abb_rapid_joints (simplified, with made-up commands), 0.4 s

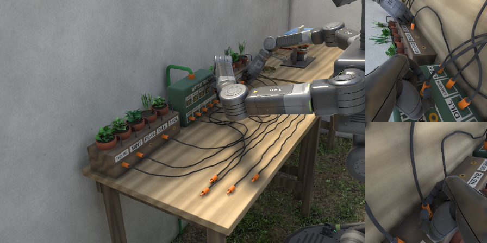R joints 98 54 -110 59 122 -47 -121, 648 -449 835, 63 -30 -72, -5 90 -42, 3, tips 18 33 106, 18 58 107, 7 45 63, -10 43 56, -22 42 51. L joints 84 13 -75 72 68 -51 -48, 647 -55 904, 62 5 -78, 3 100 9, 3, tips 18 -34 106, 18 -58 108, 6 -45 62, -11 -43 56, -22 -42 51. Torso joints 228. Base. Camera -141 1270 1524, 53 -73 -44, -83 -56 -6
T_ROB_R: MoveAbsJ [97.7,54.1,-109.5,59.3,122.2,-46.5,-120.6], v10, fine, tool0;
T_ROB_R: g_MoveTo 3.2;
T_ROB_R: Set_thumb [18.2,33.3,106.3];
T_ROB_R: Set_index [18.3,58.0,107.5];
T_ROB_R: Set_middle [6.7,45.1,63.2];
T_ROB_R: Set_ring [-9.8,43.0,55.9];
T_ROB_R: Set_little [-21.9,41.8,50.8];
T_ROB_L: MoveAbsJ [83.7,13.3,-75.0,72.3,68.1,-50.6,-47.9], v10, fine, tool0;
T_ROB_L: g_MoveTo 2.8;
T_ROB_L: Set_thumb [18.1,-33.6,106.1];
T_ROB_L: Set_index [18.3,-58.1,108.2];
T_ROB_L: Set_middle [6.1,-44.8,62.5];
T_ROB_L: Set_ring [-10.6,-43.2,56.4];
T_ROB_L: Set_little [-21.9,-42.0,51.3];
Set_torso [227.7];
Set_base [0.0,0.0,0.0];

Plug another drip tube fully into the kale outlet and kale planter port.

T_ROB_R: MoveAbsJ [97.6,53.7,-109.4,58.6,122.4,-46.6,-120.9], v10, fine, tool0;
T_ROB_R: g_MoveTo 0.0;
T_ROB_R: Set_thumb [20.3,55.8,92.9];
T_ROB_R: Set_index [23.4,36.9,92.0];
T_ROB_R: Set_middle [6.2,45.1,62.9];
T_ROB_R: Set_ring [-9.8,43.0,56.9];
T_ROB_R: Set_little [-21.4,41.1,51.1];
T_ROB_L: MoveAbsJ [83.7,13.2,-74.9,71.8,68.3,-50.5,-48.3], v10, fine, tool0;
T_ROB_L: g_MoveTo 0.0;
T_ROB_L: Set_thumb [20.2,-56.1,92.1];
T_ROB_L: Set_index [23.2,-36.6,92.2];
T_ROB_L: Set_middle [6.1,-44.8,63.5];
T_ROB_L: Set_ring [-10.8,-43.3,56.1];
T_ROB_L: Set_little [-21.5,-42.0,51.3];
Set_base [0.2,0.0,0.0];
